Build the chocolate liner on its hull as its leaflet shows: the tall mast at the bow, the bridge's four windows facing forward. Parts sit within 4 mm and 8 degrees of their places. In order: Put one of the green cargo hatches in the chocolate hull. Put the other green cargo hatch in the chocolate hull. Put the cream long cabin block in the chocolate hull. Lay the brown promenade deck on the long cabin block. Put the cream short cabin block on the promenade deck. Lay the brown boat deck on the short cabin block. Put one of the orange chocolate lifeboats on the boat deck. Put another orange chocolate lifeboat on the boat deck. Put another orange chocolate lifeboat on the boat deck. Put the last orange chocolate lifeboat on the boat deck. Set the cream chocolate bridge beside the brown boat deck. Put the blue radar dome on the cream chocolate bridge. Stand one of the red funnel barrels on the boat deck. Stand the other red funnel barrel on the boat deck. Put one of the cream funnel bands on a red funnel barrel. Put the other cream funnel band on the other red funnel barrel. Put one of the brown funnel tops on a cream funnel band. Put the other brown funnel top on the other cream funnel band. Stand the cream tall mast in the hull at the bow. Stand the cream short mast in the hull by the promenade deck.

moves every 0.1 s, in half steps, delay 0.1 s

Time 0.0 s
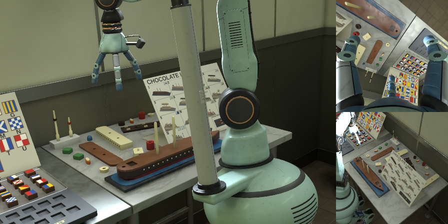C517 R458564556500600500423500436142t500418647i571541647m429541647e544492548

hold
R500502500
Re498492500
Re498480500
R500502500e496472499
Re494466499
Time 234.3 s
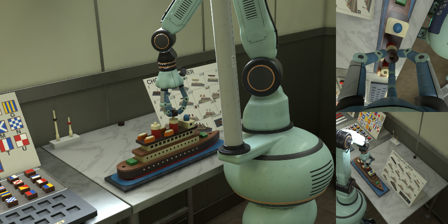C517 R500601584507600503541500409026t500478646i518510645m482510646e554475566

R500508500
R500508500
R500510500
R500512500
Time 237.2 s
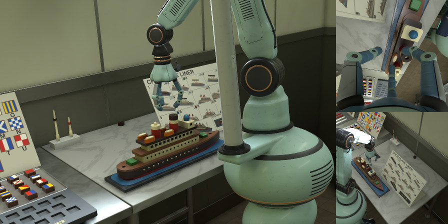C517 R493597596502600500541499409051t500466647i529517646m471517646e551476569

R492512515
hold
hold
hold
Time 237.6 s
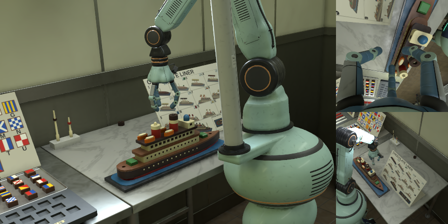C517 R491599600500600500541500409051t500466647i529517646m471517646e548477572

hold
B500503500
B500509500
B499517500
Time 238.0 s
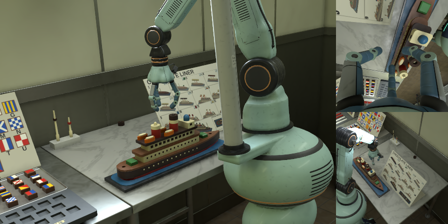C517 R490599600500600500541500409051t500466647i529517646m471517646e548477571

R497502497500500500500 B499523500
B499528500
B499531500
B499533500
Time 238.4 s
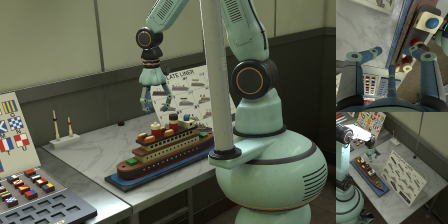C517 R482600592500600500541500409051t500466647i529517646m471517646e541477565

B499533500
B499532500
B499529500
B499526500
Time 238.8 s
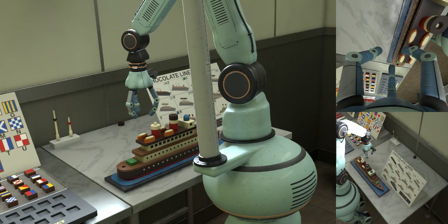C517 R471600583500600500541500409051t500466647i529517646m471517646e530477556

B500521500
B500516500
B500509500
hold
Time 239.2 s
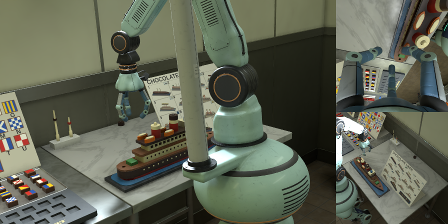C517 R464600577500600500541500409051t500466647i529517646m471517646e522477549

hold
hold
hold
hold
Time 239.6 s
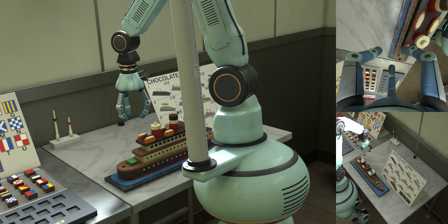C517 R464599577500600500541500409051t500466647i529517646m471517646e522477549

R497500512
R495500530500502500500
R489502555502504500500
R482502578504506499500
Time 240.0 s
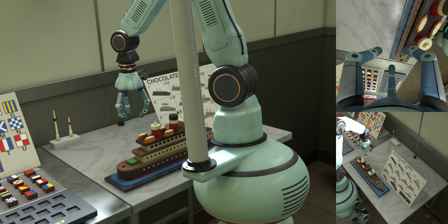C517 R463600582500600500541500409051t500466647i529517646m470517646e521477550

R479504598506508499500
R476506609508510500500
R475506613512512501500
R475508613516514500500
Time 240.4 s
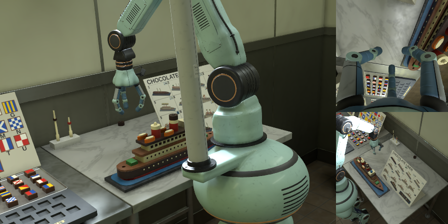C517 R459601604500600505534504406051t500466647i529517646m470517646e514482558

R476510611516514500500
R475512613518514500500
R475512613520514501500
R476514611522514503500
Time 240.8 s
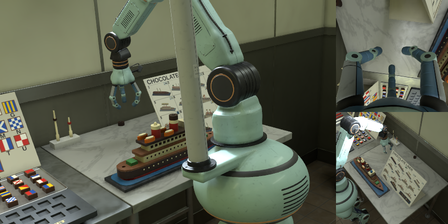C517 R453603632502598518523517404051t500466647i529517646m470517646e504491572

R475518613522516503500
R476520611522516503500
R476522609522514503500
R474526609521514505500
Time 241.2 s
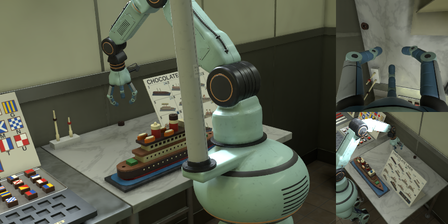C517 R448607657503595532512531406051t500466647i529517646m470517646e498503583

R474532609521514505500
R477536608519512505500
R475542607517512506500
R476550601515512506500
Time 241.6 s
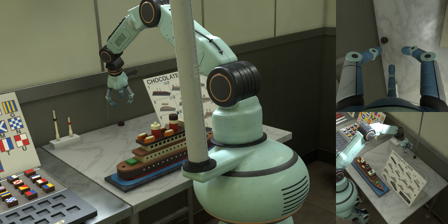C517 R444614678504591542503542409051t500466647i529517646m470517646e493515591

R479560590513510505500
R482564576511506505500
R488562553509504504500
R491556531505504503500
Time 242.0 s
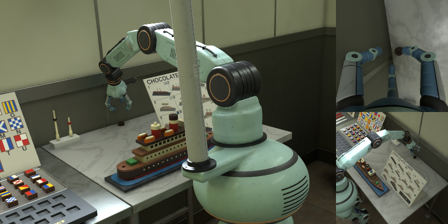C517 R440627697504588548495548412051t500466647i529517646m470517646e488539602

R494542515
R497528505
R498514500
R498504500502500500500
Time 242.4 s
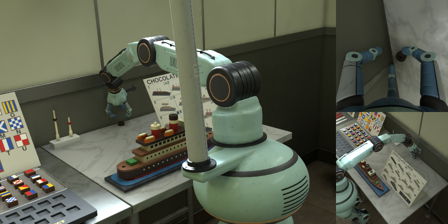C517 R439635700504587549494549413051t500466647i529517646m470517646e487550604

hold
R500500500
hold
hold
R499506496500502502500
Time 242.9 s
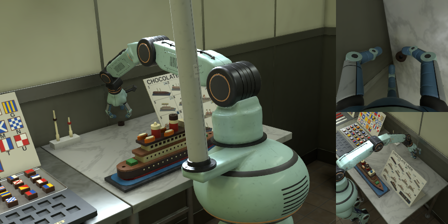C517 R439635700504587550493550414051t500466647i529517646m470517646e487550604

R497514493
R497522495
R499530498
R500530500
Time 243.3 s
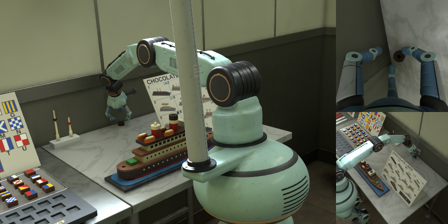C517 R439639699504587550492550414051t500466647i529517646m470517646e487551604

R500524500
R500514502
R500510500
hold
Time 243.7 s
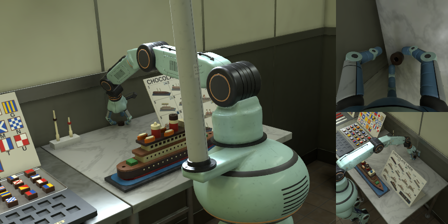C517 R439644699504587550492550414051t500466647i529517646m470517646e486555605

hold
hold
Ri497498501m503499501
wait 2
Ri496498501m503498501
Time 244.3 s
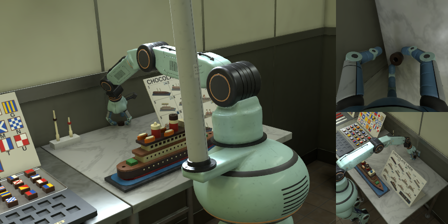C517 R439644699504587550492550414048t500466647i527515647m472516647e486555605

Ri496498500m503498501
Ri496498500m504498500
Ri495497499m505497499
Ri495497499m505497499
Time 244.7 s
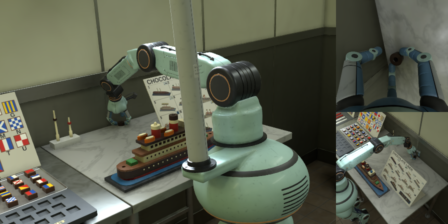C517 R439644699504587550492550414043t500466647i523513647m476514648e486555605

Ri495497499m505497499
Ri495498499
Ri494498499m505499500
Ri493499498m506499499
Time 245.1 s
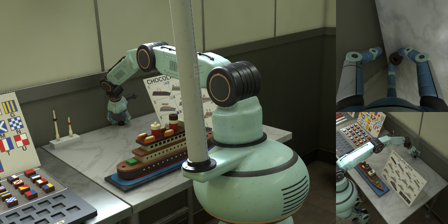C517 R439644699504587550492550414039t500466647i521511647m478512647e486555605

R500498500i492500498m507500499
R500490500i491500497m509500497
R503480495i490501497m510501497
R513476470
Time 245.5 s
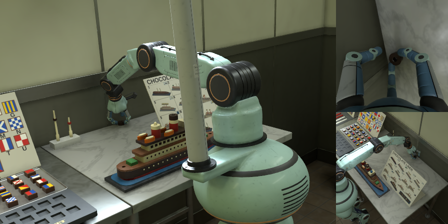C517 R439643699504587550492550414039t500466647i520511647m478512648e486555605

R524476444
R532484425
R535496420
R531504431498502500500
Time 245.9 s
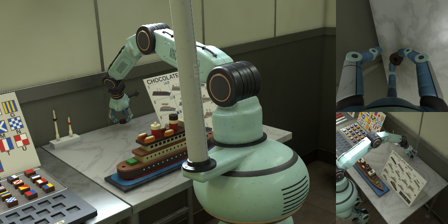C517 R443639688503586550492550414039t500466647i520512647m478514648e488536600

R525510446
R514514468
R506512483
R504508493i492500498m508499498
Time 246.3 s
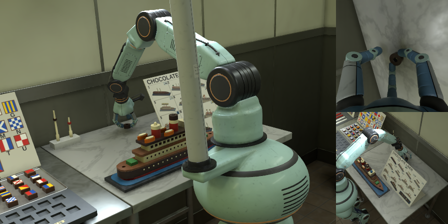C517 R448640676504587550492550414039t500466647i520512647m478514648e489527596

hold
hold
hold
hold
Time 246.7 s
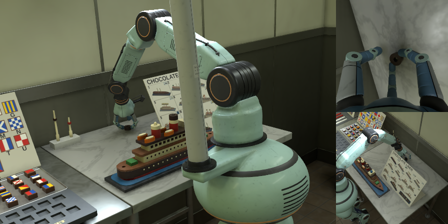C517 R449641675504587549492550414040t500466647i520513648m478514648e488527596

hold
R500504500
R500506500
R500510502
R500512502
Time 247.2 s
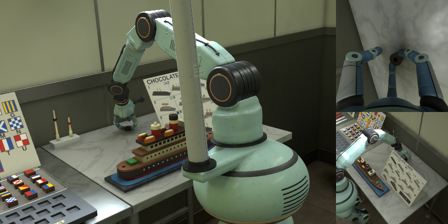C517 R449643675504587549492549413040t500466647i520513648m478514648e488528596

R500510500
R500506500
hold
hold
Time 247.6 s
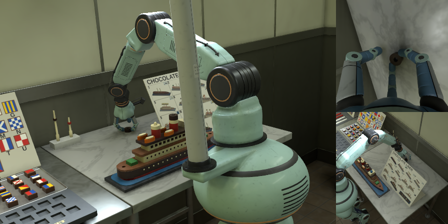C517 R449644675504587549492550414040t500466647i520513648m478513648e488529597

R500502500i494500498m506499498
Ri498500500m502500500
Rt500499500i501501500m499501500
Rt500496500i503502500m497502500
Rt500494500i504503500m496503500
Rt500497500i511506499m491506499
Rt500502500i511506498m491506498
Rt500504500i511505498m491505498
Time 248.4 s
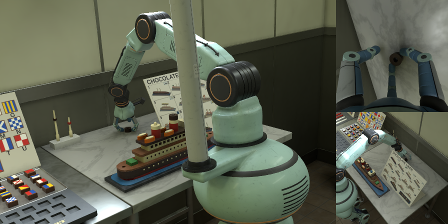C517 R449644675504587549492550414053t500462647i528516647m471517647e488529597

hold
R500500500
R500498498m499501500
R500488498i501501501m500501500
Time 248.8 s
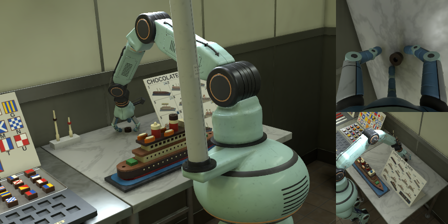C517 R449644675504587549492549413059t500465647i534519645m466519646e488529597

R500480500500502502500i497499501m503499501
R500480500496510507500i496498501m504498501
R500482502489520512500i496498501
R501486504475538517500
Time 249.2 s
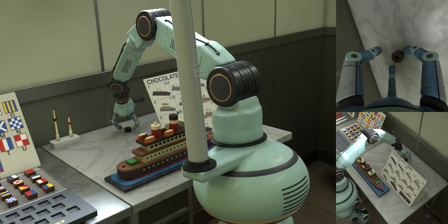C517 R449640675503589546482546413055t500465647i531518647m469518647e489526596

R501490504462554524500
R498492501453560524500
R496492499454558520500
R497496497462550514500
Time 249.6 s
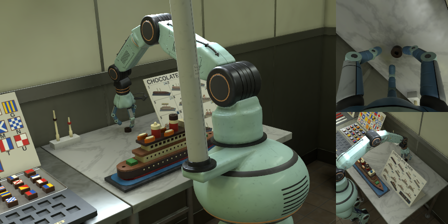C517 R449638675502598519445517418054t500466647i530518647m470518647e492531601

R499498498471540508500
R499500498483528502500
R500500498492516500500
R500500498496508501500
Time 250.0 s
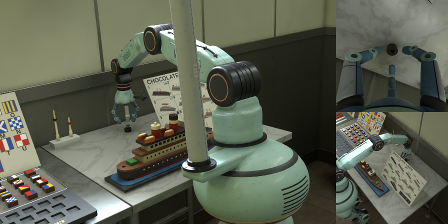C517 R448638674500600500424500436054t500466647i530517647m470518647e493541606

hold
hold
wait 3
R502506500t500501500i499499500
R502514500500500498500t500504499i494497498m505497498
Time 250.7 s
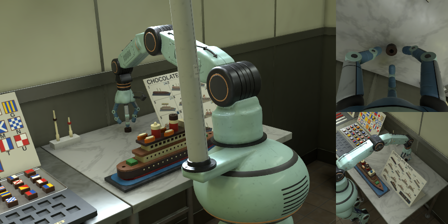C517 R448638673499600500423499436054t500466647i530517647m470518647e493541607

R502522500t500503500i497498500m503498500
R500528500t500504499i494497498m505497498
R500528500t500501501i500500501m500500501
R500522500t500503499i495497499m504498499
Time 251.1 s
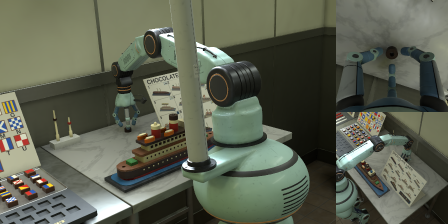C517 R449642673500600500423500436046t500469646i527515646m473516646e493544607

R500514500t500499501i502501501m499500501
R500510500t500499500
Rm498501501
Ri501501500
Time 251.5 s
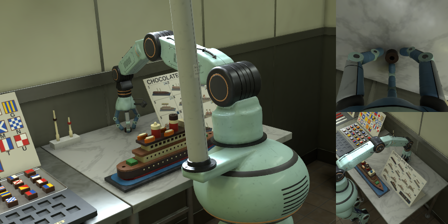C517 R449646674500600500423500436045t500469646i526515647m474515646e493547608

hold
hold
Rt500505500i496497500m504498500
hold
Rm504498500
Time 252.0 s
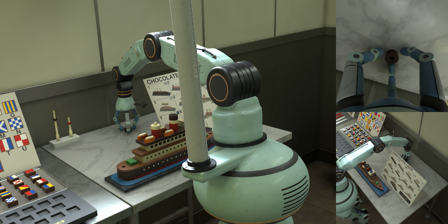C517 R449646674500600500423500436040t500472646i524514647m475514647e493547608

Rt500505500i496498500m504497500
Rt500504500i496498500m504497500
Rt500504500i496498500m504497500
Rt500505500i496498500m505498500
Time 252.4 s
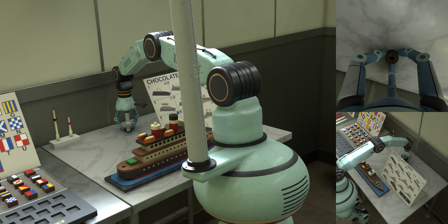C517 R449646674500600500423500436031t500477646i521512647m479512647e493547608

Ri496498500m501500500
Rt500502499i496498498m504498498
Rt500506497i491495495m509494495
Rt500508496i488493494m513492494
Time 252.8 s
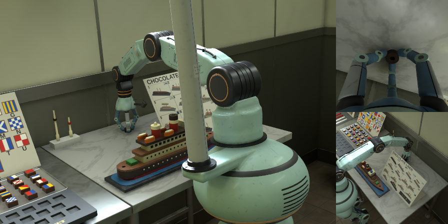C517 R449646674500600500423500436029t500478647i519511647m480511647e493546608

Rt500507497i491495496m510494496
R500490500
R500474500i491495496
R500450498500498500500t500507497i490495496
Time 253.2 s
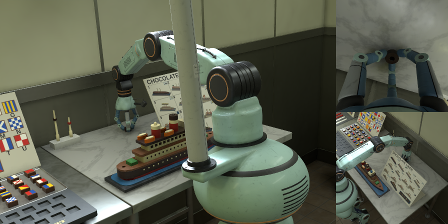C517 R449644674500600500423500436027t500479646i519510646m481511646e493546608

R501426494500494500500m510494495
R503404486500492500500
R506392473500492500500t500508497i489495495
R506388456500490500500i488494495m511493495
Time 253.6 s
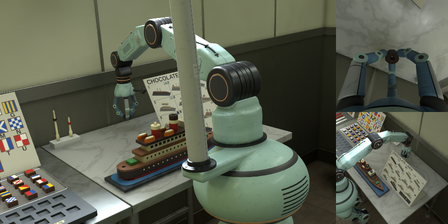C517 R449627671500600500426500433027t500479646i519510646m482511646e494534605

R506394438498488500500t500510496i487494494m512492494
R507408419498486500500i487493494
R504424404499486498500
R504440394499484498500
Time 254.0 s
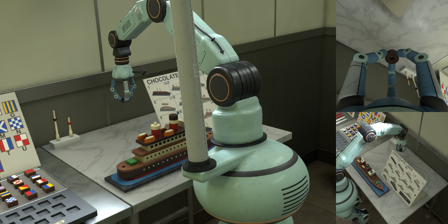C517 R451605657499600501432500426026t500479646i518510646m481510646e499512593

R504454386498484500500
R508464381498484500500
R516472380498484500500
R526478381498484500500
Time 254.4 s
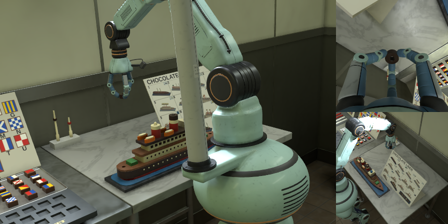C517 R452595632500600501442501419026t500479646i518510646m481510646e505494576

R536484381498484500500
R547490386499484498500
R559494391499484498500
R568498395496486499500
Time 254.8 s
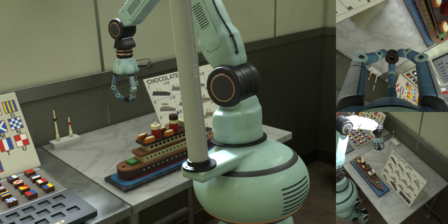C517 R461592606500600502452501412026t500479646i519510646m481510646e515482560

R573504398496488499500
R572508402498488500500
R570514403498488500500
R559520415499492498500
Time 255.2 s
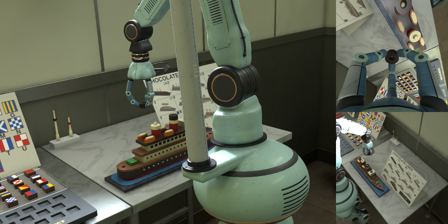C517 R478593581499600501462501408026t500479646i519510646m481510646e534474543

R544528434499494498500
R527530455
R512526476498498500500
R504516491498498500500
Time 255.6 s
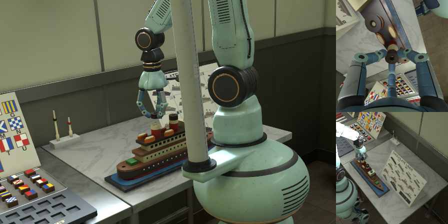C517 R485599571500600501465501406026t500479646i519510646m481510646e538473540

hold
R500502498
hold
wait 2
R498500501
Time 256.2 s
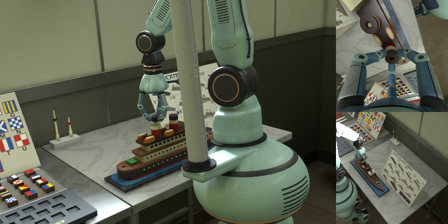C517 R485600570500600500465500406026t500479646i519510646m481510646e537473541

R497502503
R497506503
R498506501501500502500
R498506501
